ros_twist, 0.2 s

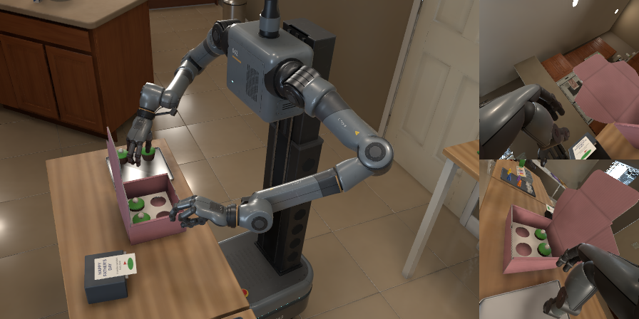R 457 -136 132, 6 -2 -100, 77 64 3, 68, tips 16 5 124, 27 89 125, 6 89 124, -13 40 67. L 500 304 220, 67 -39 -63, -54 34 -77, 24, tips 17 -27 123, 25 -67 125, 6 -67 125, -13 -40 67. Base. Camera 850 1164 1129, -42 -68 -60, -87 49 5

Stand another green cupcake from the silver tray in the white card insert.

right_twist: {linear: {x: -0.098, y: -0.213, z: -0.016}, angular: {x: 0.08, y: 0.06, z: 0.00}}
right_gripper: {position: 0.068}
right_thumb: {thumb_x: 0.000, thumb_y: 0.000, thumb_z: 0.000}
right_index: {index_x: 0.000, index_y: 0.000, index_z: 0.000}
right_middle: {middle_x: 0.000, middle_y: 0.000, middle_z: 0.000}
right_ring: {ring_x: 0.000, ring_y: 0.000, ring_z: 0.000}
left_twist: {linear: {x: 0.000, y: 0.000, z: 0.000}, angular: {x: 0.00, y: 0.00, z: 0.00}}
left_gripper: {position: 0.024}
left_thumb: {thumb_x: 0.000, thumb_y: 0.000, thumb_z: 0.000}
left_index: {index_x: 0.000, index_y: 0.000, index_z: 0.000}
left_middle: {middle_x: 0.000, middle_y: 0.000, middle_z: 0.000}
left_ring: {ring_x: 0.000, ring_y: 0.000, ring_z: 0.000}
cmd_vel: {linear: {x: 0.000, y: 0.000}, angular: {z: 0.00}}
